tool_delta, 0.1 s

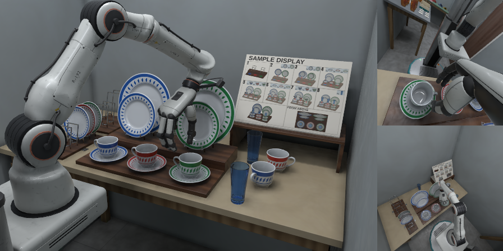R -25 469 1074, 7 100 -4, -77 3 -64, 58, tips 21 25 177, 34 104 178, 9 104 178, -14 57 94, -30 55 85. Base. Camera 1367, 0 35 94, 100 -1 0

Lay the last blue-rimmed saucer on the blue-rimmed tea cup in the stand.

R477507495501503481481t500509500i500488500m500487500r500500500l500500500
